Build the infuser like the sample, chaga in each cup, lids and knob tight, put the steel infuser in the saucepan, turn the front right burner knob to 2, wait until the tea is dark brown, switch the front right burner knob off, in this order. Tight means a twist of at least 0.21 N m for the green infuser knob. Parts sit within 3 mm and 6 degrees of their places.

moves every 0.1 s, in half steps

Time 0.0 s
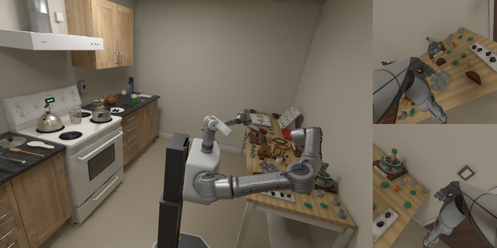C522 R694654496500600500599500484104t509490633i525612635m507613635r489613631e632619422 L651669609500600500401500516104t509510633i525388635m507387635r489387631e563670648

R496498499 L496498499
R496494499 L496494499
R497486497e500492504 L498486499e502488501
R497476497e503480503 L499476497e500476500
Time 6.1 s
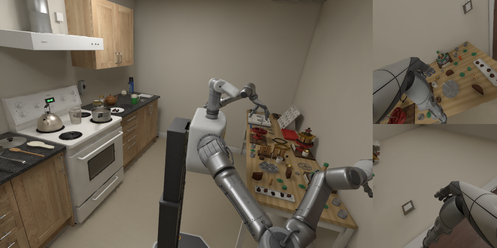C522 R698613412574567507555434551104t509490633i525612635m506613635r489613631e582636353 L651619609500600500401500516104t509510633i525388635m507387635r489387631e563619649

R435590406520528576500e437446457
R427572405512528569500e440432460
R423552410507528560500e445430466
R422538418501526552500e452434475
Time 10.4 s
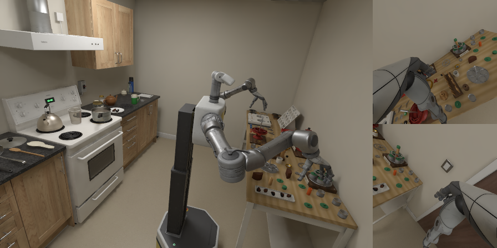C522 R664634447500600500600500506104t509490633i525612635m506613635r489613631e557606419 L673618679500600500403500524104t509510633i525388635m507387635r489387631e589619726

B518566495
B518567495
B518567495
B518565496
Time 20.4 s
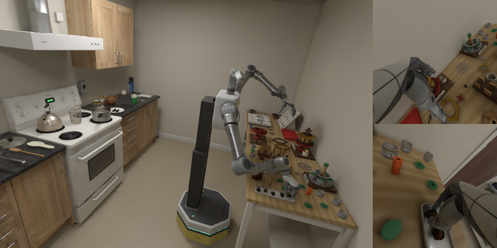C522 R703727526500600500559500420010t515531634i516568636m507547577r489544569e604671515 L754633702500600500416500554104t509510633i525388635m507387635r489387631e664549761

Rt500505499m500500497r500500497
Rt500505499i501496499
hold
R498494501
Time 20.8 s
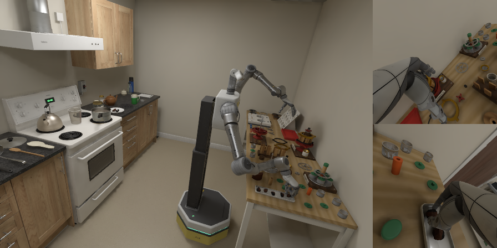C522 R703727526500600500559500420010t515532634i517568636m507548575r489544566e604671515 L754633702500600500416500554104t509510633i525388635m507387635r489387631e664549761

R500484500
R508462500500496500500e513480488
R522444504500488500500e524472483
R553444510500474500500e544468485
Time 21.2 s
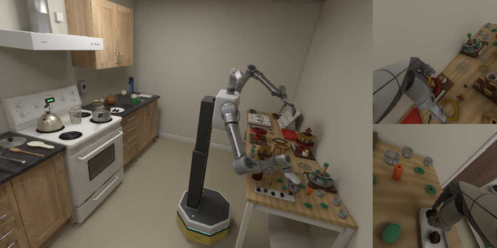C522 R706720527500600500563500422010t515532634i517568636m507548575r489544566e606667513 L754633702500600500416500554104t509510633i525388635m507387635r489387631e664549761

R585452515500462500500e564466492
R605464520500456500500e577466501
R610474523499454498500e581468508
R610480521501454498500e582468516
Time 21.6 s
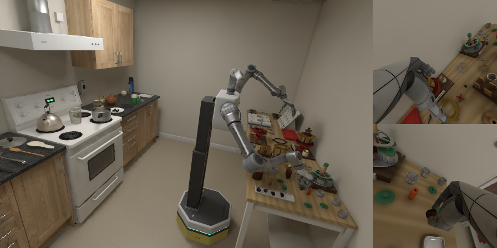C522 R727712530499600500584500445010t515532634i517568636m507548575r489544566e622660513 L754633702500600500416500554104t509510633i525388635m507387635r489387631e664549761

R610482521501454498500e583466522
R610484521501454498500
R610488521499454498500
R607500519499456498500
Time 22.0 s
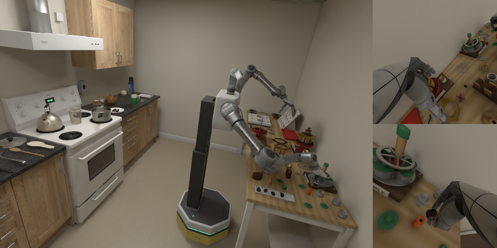C522 R752709535499600500597501477010t515532634i517568636m507548575r489544566e641652519 L754633702500600500416500554104t509510633i525388635m507387635r489387631e664549761

R597516518501460498500
R563530511501472496500
R528538504499486496500
R504528501
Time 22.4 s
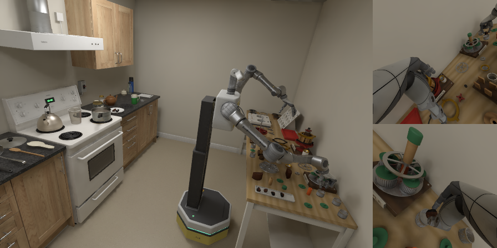C522 R767716538499600500600501498010t515532634i517569636m507548575r489544566e655649530 L754633702500600500416500554104t509510633i525388635m507387635r489387631e663549761

hold
hold
hold
R499510502t500503499i500497499m500500499
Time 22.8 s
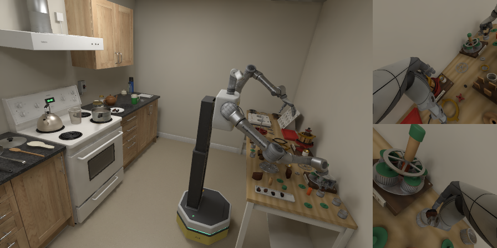C522 R767717538500600500600500499010t515532634i517569636m507548575r489544566e655650530 L754633702500600500416500554104t509510633i525388635m507387635r489387631e663549761

R499520504t500501500i500499500
R497516503t500499500i500501500m500500501
R496504499499500498500m500500501
Rt500499500i500501500
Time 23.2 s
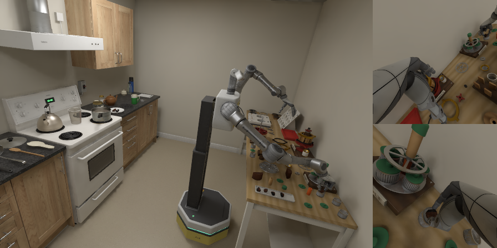C522 R767720538500600500600500499012t515531634i517570636m507548575r489544566e655651532 L754633702500600500416500554104t509510633i525388635m507387635r489387631e663549761

Rt500499500i500501500
Rt499496500i499505500m500500502r500500502
Rt499492500i500508500r500500504
R498494501t499492500i500509500m500500502r500500504
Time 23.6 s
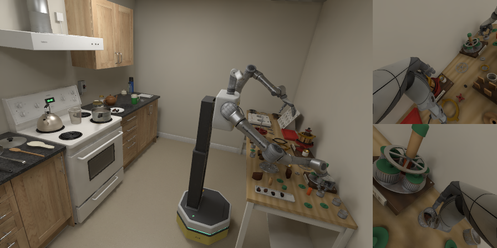C522 R767720538501600500600499499018t515527634i517574636m507548576r489544568e655651532 L754633702500600500416500554104t509510633i525388635m507387635r489387631e663549761

R494486500502498499500t499495500m500500502r500500503
R477470498511492501500m500500502
R453458497520486503500m500499503
R427466494535476505500
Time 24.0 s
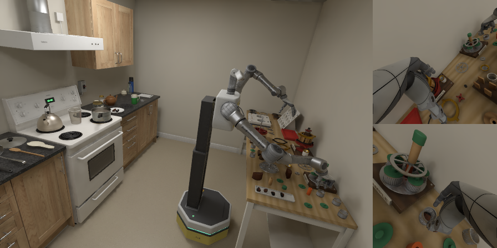C522 R763715538500600507600500504026t514522634i517580636m507547579r489544571e650649525 L754633702500600500416500554104t509510633i525388635m507387635r489387631e663549761

R409482493545468506500m500500501
R417498495541472505500
R439510499528480504500i499499500
R467510501516490504500
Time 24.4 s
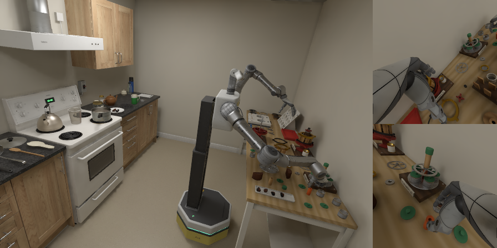C522 R747713538494595530598499522026t514521634i517580636m507547580r489544571e640648515 L753633702500600500416500554104t509510633i525388635m507387635r489387631e663549761

hold
hold
R496498501
hold
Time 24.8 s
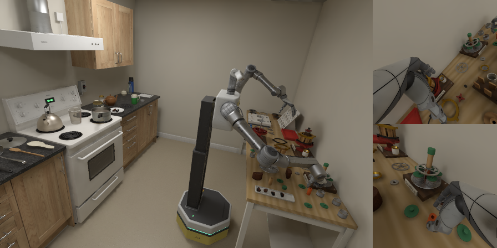C522 R745714539492594534597500524026t514521634i516580636m507547580r489544571e639648515 L754633702500600500416500554104t509510633i525388635m507387635r489387631e664549761

hold
R496500499
hold
hold
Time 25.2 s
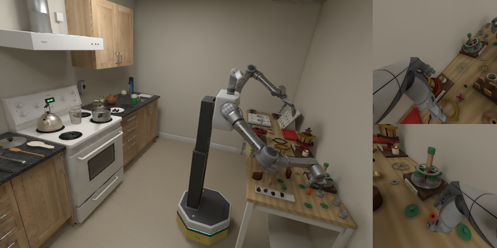C522 R745714539492593534597500524026t514521634i516580636m507547580r489544571e639648515 L754633702500600500416500554104t509510633i525388635m507387635r489387631e664549761

hold
R499514498t500504500i500494500
R503530495500498500500t501505500i500493500
R503532495t501505500i500493500
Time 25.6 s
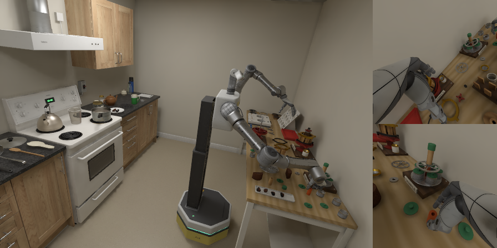C522 R745718538491593535597500525021t514524634i516575636m507547580r489544571e641650517 L753633702500600500416500554104t509510633i525388635m507387635r489387631e663549761

R501524498t501505500i501493500
R498512501t501504500i501493500
R496502501498500499500t501504500i501493500
Rt501504500i500493499
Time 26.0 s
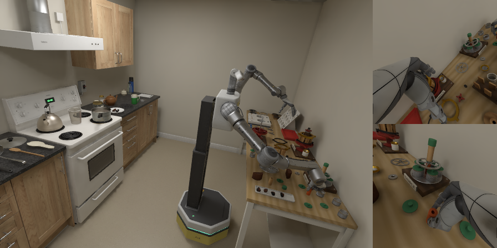C522 R746722538491594534597500525011t515530634i517567636m507547580r489544571e642651519 L754633702500600500416500554104t509510633i525388635m507387635r489387631e663549761

Rt500501500i500497499
Rt501506499i501493498m500500499
Rt501512497i502488496m500500497r500500497
Rt501516495i502485495m500500496
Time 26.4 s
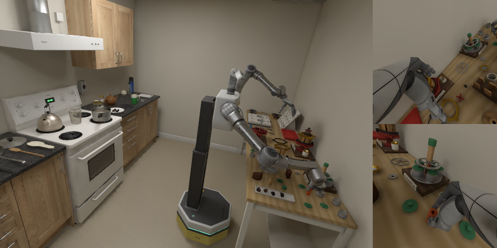C522 R746722538491594534597500525009t515530634i517564636m507547578r489544569e642651519 L754633702500600500416500554104t509510633i525388635m507387635r489387631e664549761

Rt501515495r500500497
R496492501t501515496i502485495m500500497r500500497e508492500
R495484504t501515496m500500497r500500497
R485468521t501515496m500500497r500500497
